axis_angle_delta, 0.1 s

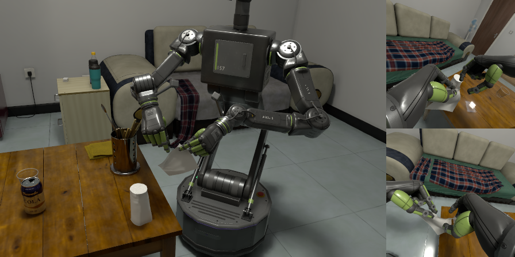R 563 -69 799, -18 32 -93, 90 43 -3, 17, tips 15 25 124, 15 70 125, 6 43 74, -10 40 66, -21 39 59. L 540 -21 790, 27 -80 -54, -95 -30 -3, 0, tips 16 -39 125, 18 -52 126, 6 -45 63, -10 -43 56, -22 -42 51. Camera 1427 360 1323, -84 -33 -43, -39 92 5

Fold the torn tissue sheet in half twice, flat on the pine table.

right position: -0.2 0.3 -0.9; gripper: 1.6; thumb: 0.0 0.1 0.0; index: 0.0 -0.1 0.0; middle: 0.0 0.0 0.0; ring: 0.0 0.0 0.0; little: 0.0 0.0 0.0
left position: 0.0 0.0 0.0; gripper: 0.0; thumb: 0.0 -1.3 -0.4; index: 0.1 1.1 -0.4; middle: 0.0 0.0 0.0; ring: 0.0 0.0 0.0; little: 0.1 0.1 0.0
